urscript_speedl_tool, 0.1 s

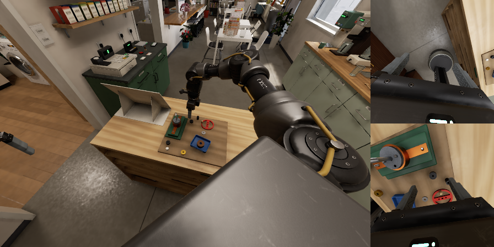R 44 591 607, -4 100 1, 33 1 94, 80. L -542 352 154, 0 100 0, 82 0 57, 110. Head -35 49. Camera 712, 0 76 65, 100 0 0

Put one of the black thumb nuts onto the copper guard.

speedl(in_tool([-0.002, 0.000, 0.116, 0.04, 0.00, -0.06]), a=5) # right
rq_move(69) # right
speedl(in_tool([0.000, 0.000, 0.000, 0.00, 0.00, 0.00]), a=5) # left
rq_move(0) # left
set_head([0.00, 0.00])
